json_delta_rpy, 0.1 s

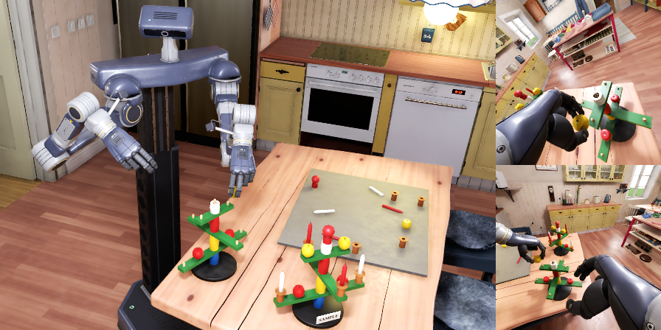R 460 -302 362, 0 58 -82, 100 0 0, 46, tips 15 16 125, 23 77 126, 6 78 126, -10 40 66, -21 39 59. L 576 -72 259, -3 -8 -100, -87 50 -2, 25, tips 15 -26 124, 24 -66 125, 6 -67 125, -10 -42 56, -22 -42 51. Base. Camera 1701 -850 1063, -71 53 -46, 57 82 4

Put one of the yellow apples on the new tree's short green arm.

{"left": {"position": {"x": -0.6, "y": -6.9, "z": -3.0}, "rotation": {"roll": -0.2, "pitch": 0.5, "yaw": 0.0}, "grip": 0.11}}
